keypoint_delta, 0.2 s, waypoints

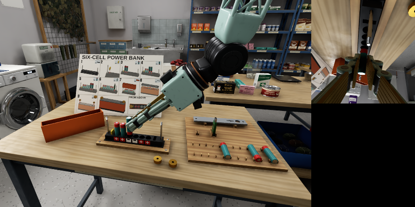R -68 278 479, -73 67 14, -19 0 -98, 16. Base. Camera 363, 0 40 92, 100 -1 0

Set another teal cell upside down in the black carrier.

R500514501498500484504500516 B500500500
